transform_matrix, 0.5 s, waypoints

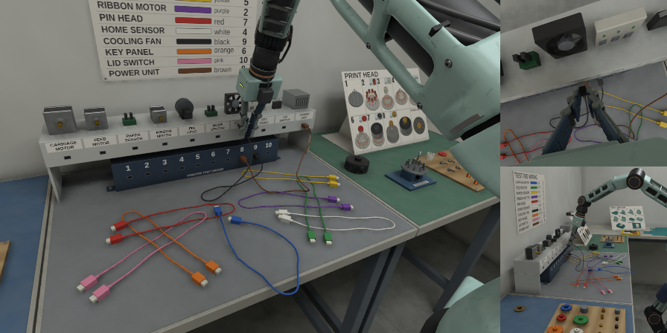R 688 -250 942, 32 -7 -94, -22 -98 0, 15. Base. Camera 86 258 1263, 66 -58 -49, -63 -77 6
matrix: 0.920 -0.221 0.323 0.688 -0.209 -0.975 -0.069 -0.250 0.330 -0.004 -0.944 0.942; gripper: 0.015
base: 0.000 0.000 0.000

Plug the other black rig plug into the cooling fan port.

matrix: 0.920 -0.221 0.323 0.702 -0.207 -0.975 -0.076 -0.253 0.332 0.003 -0.943 0.938; gripper: 0.000
